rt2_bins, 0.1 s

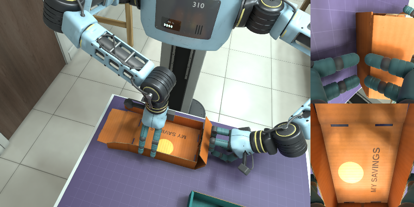R 436 0 43, 0 0 -100, -100 -1 0, 112, tips 19 -80 122, 19 81 122, -19 81 122, -19 -81 122. L 435 175 37, 0 -77 -64, 0 -64 77, 6, tips 19 10 109, 19 -11 109, -19 -11 109, -19 11 109. Base. Camera 787 74 677, -58 -13 -81, -28 96 5

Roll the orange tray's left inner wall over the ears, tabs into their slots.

0 128 128 128 128 128 128 0 128 128 128 128 128 128 128 128 128 128 128 128 128 124 131 123 127 128 242 128 128 128 128 128 128 128 128 128 128 128 128 128 128 128
